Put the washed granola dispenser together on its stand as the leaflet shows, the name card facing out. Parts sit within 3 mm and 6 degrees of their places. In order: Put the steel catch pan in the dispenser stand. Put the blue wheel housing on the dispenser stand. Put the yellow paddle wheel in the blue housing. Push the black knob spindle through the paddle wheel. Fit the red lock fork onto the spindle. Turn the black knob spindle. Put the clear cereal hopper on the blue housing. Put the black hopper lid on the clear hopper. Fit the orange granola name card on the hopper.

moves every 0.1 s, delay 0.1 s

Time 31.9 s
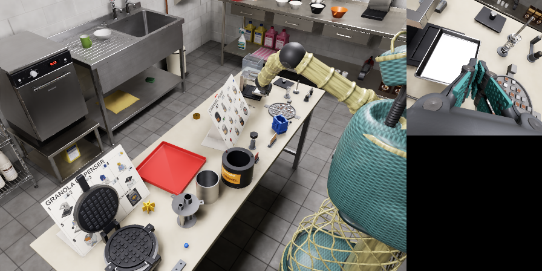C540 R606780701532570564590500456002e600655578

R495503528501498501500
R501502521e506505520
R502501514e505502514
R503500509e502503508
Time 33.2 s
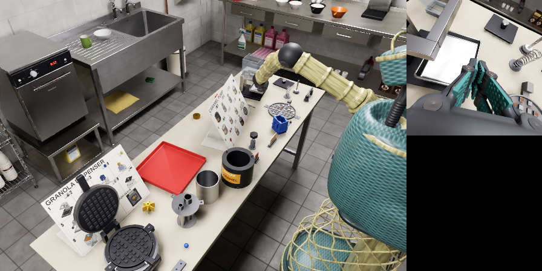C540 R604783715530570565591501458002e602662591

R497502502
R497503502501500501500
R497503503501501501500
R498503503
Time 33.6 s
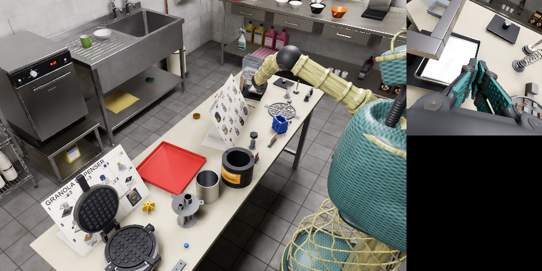C540 R602785716529569566591502458002e601665591

R497503503502500500500
R497503502
R497504502501500501500
R498504503501500501500
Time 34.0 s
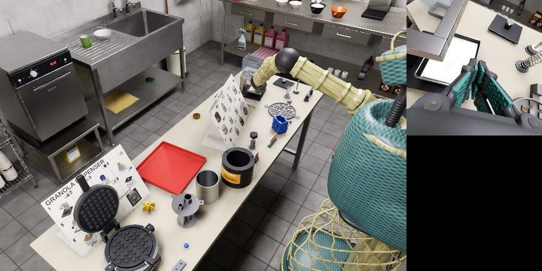C540 R601787718530568567591502458002e599668591

R498503503
R497502502502500500500
R497502502
R497504503501500501500
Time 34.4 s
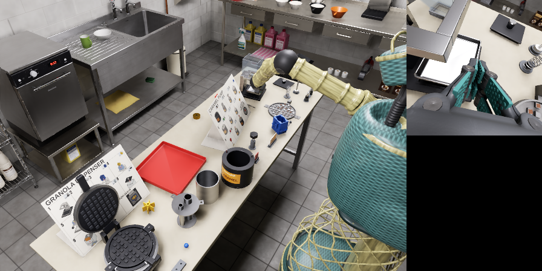C540 R600788719529568568590504457002e598670591

R498504503501500501500
R499504502
R498503500501500500500
R499504500
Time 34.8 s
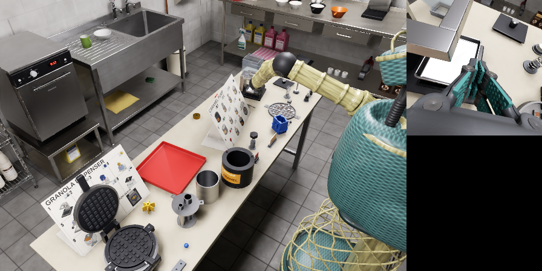C540 R599790720529567569590505457002e597673591

R501505500
R502504498
R502501495
R501499494
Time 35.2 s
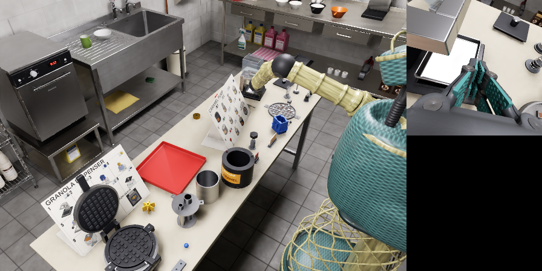C540 R599793720529566569590505457002e596675591

R502499494
R502501497497501499500
R501502499493501497500
R501502499
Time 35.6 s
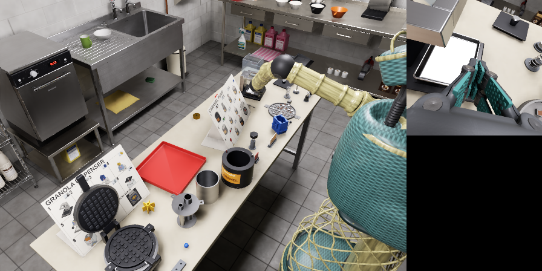C540 R599792719529567569590505457002e596675590

R501502499497500499500
hold
hold
R500499499500500500500
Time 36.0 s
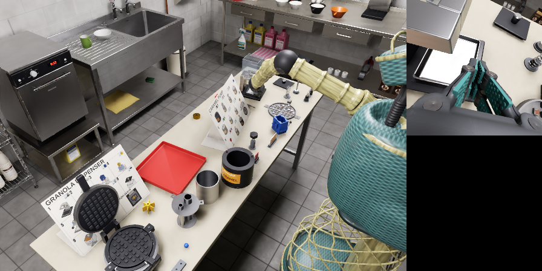C540 R599793719530569565590500457002e600672595

hold
hold
hold
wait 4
R500499500500500500510
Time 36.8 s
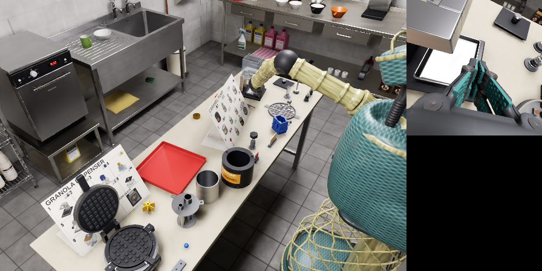C540 R599793719530569565591500457002e600672595

hold
hold
hold
R500500499
hold
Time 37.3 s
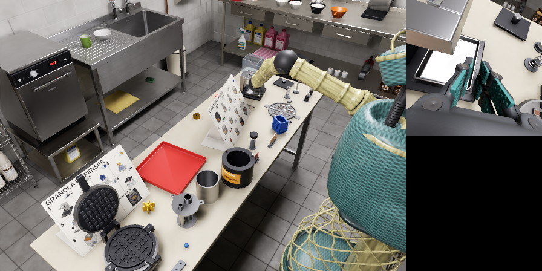C540 R599793720530569565591500458016e600672595

hold
hold
R500498497
R499495494
R497490489499501500500
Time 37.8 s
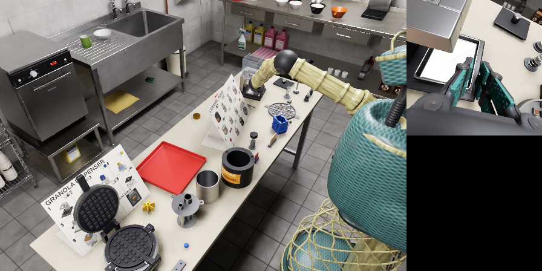C540 R599793719530569565591500457016e600672595

R496486484
R498481475498502503500
R500478465496504506540
R505473455493508511540
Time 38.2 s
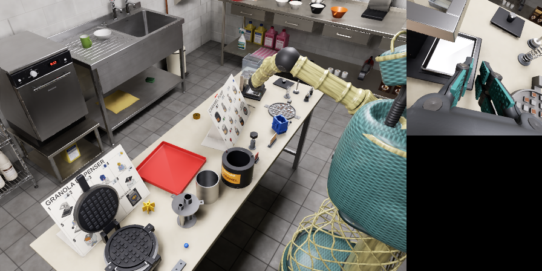C540 R598788712530571564590501456016e600665590

R509472448489511514540
R512472445486514517540e556429509
R514474443483517519540e568430518
R515476442481519518530e575437522
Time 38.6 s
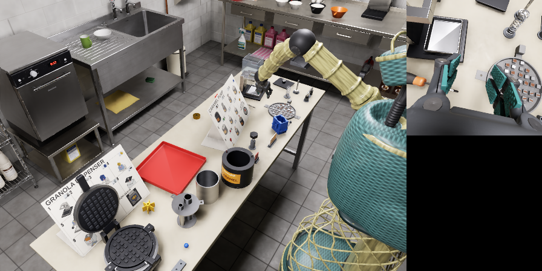C540 R602776691523584549581511442071e615639586

R516478440480520517500e577447523
R517485440481519515500e572459521
R518492439482518513500e565469520
R518502439484515510500
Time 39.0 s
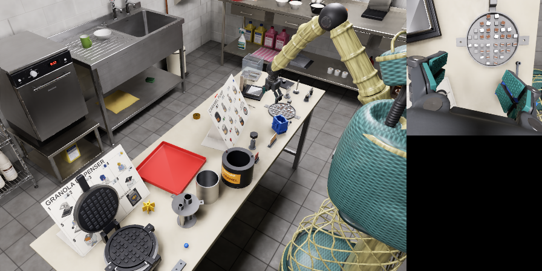C540 R609768665510597521558511419100e644616593

R518510441487511507500
R515516447491507504500
R512518455495504501500
R507515469497502500500
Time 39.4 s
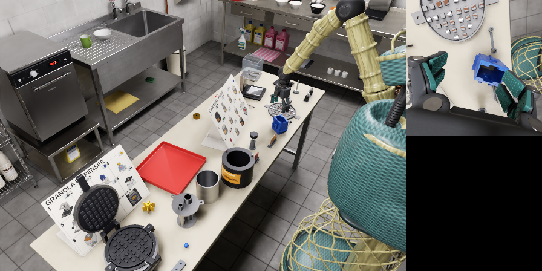C540 R617771640500600503543502410100e658610597

R504511481
R503506491
hold
hold
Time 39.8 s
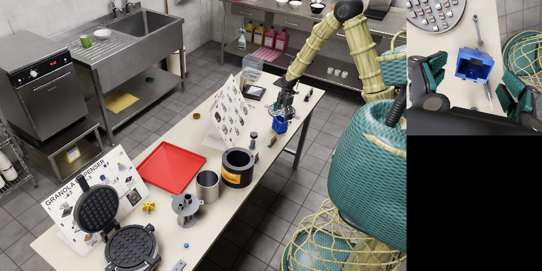C540 R619776631500600500541500409100e656610596

hold
hold
R499503499e495500506
R498508499500499500500e492503508
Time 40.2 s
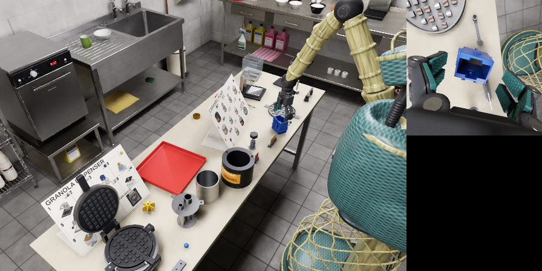C540 R619776631500600500541500409100e656610596

R497515499e489508510
R498520499e488513511
R499520499500500501500e488513511
R500519499e489513510
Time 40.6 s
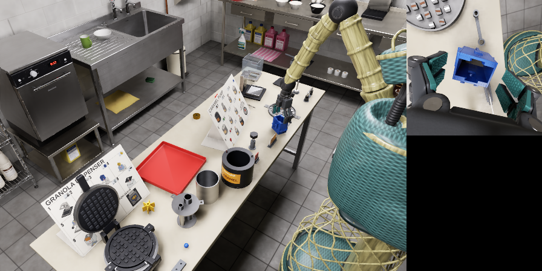C540 R618781631501600500542500409100e652614600

R500513499e492509507
R500507500e496505504
R501503499e498502502
Re500501501
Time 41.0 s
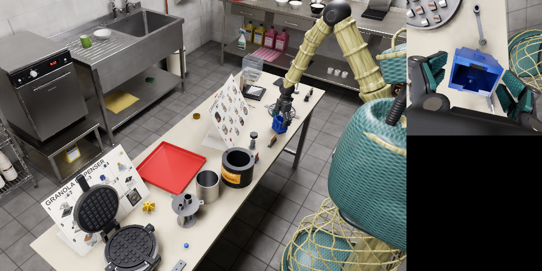C540 R618788631500600500542500409100e648618603

hold
hold
R500499500500500500463
hold
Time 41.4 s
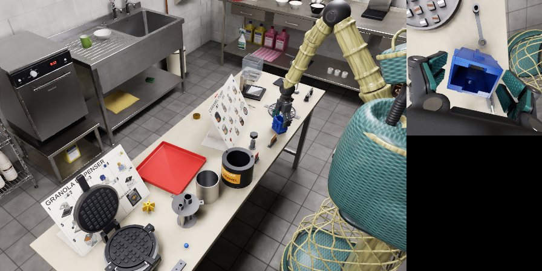C540 R618789631500600500542500409100e648618604

R500500500
hold
hold
hold
hold
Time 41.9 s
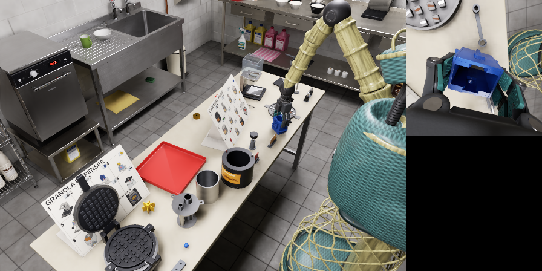C540 R618788631500600500542500409076e648618604

hold
R500497500
R500493500
R500486500
R500478501500498500500
R500467506500495500500
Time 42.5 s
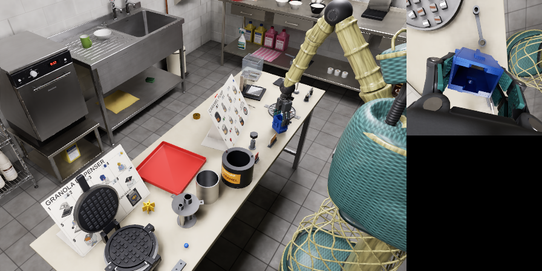C540 R619786631500600500542500409076e650616602

R501459511500491500500
R502453520500485500500e541478494
R503452528500479500500e547482502
R503456537500475500500e548489512
